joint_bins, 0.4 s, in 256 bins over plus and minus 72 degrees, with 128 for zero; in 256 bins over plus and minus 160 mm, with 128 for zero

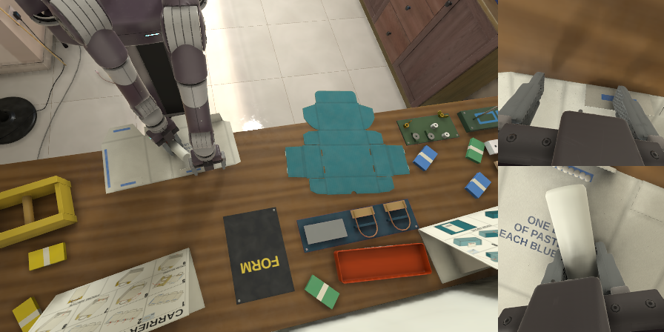R joints -35 50 51 73 0 -16 0, 400 50 17, 30 21 -93, 57 -82 0, 39. L joints -3 57 38 61 -2 18 8, 510 168 35, 10 1 -99, 6 -100 0, 94. Torso joints 832. Base. Camera 805 189 907, -30 14 -94, 20 98 8

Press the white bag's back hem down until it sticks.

128 128 128 128 128 128 128 87 127 131 130 128 127 123 130 254 128 128 128 128
